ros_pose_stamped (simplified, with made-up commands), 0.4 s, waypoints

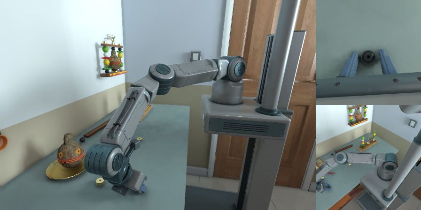R 389 433 18, -14 -56 -82, -97 25 0, 42. Base. Camera 229 862 434, 20 -94 -28, -98 -21 1
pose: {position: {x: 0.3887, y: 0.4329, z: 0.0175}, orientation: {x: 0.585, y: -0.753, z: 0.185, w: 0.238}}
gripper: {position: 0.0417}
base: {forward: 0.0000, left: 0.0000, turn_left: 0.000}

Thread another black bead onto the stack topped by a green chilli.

pose: {position: {x: 0.3886, y: 0.4329, z: 0.0240}, orientation: {x: 0.585, y: -0.753, z: 0.185, w: 0.238}}
gripper: {position: 0.0176}
base: {forward: 0.0001, left: 0.0000, turn_left: 0.000}
